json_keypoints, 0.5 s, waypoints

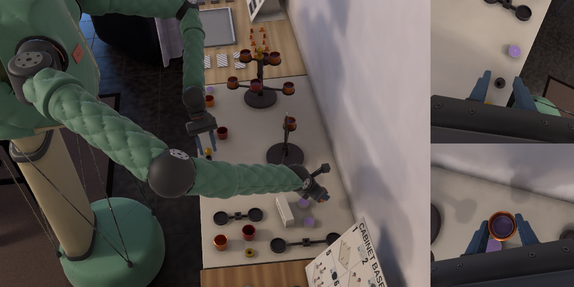R 956 -361 76, 51 29 -81, 51 -86 1, 47. L 573 -127 99, 15 -57 -81, -97 -26 0, 41. Base. Camera 634 -1354 1397, -2 70 -72, 100 -6 -8
{"right": {"points": [895.5, -396.0, 173.3, 939.0, -331.9, 75.7, 973.4, -389.5, 76.2]}, "left": {"points": [554.4, -59.0, 196.1, 542.9, -135.3, 99.2, 602.3, -119.3, 99.1]}, "base": [0.0, 0.0, 0.000]}

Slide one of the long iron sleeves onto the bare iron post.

{"right": {"points": [754.6, -315.1, 217.2, 786.9, -246.4, 120.0, 826.0, -288.3, 120.3]}, "left": {"points": [554.3, -59.0, 196.2, 542.8, -135.2, 99.2, 602.2, -119.3, 99.2]}, "base": [0.1, 0.0, 0.000]}
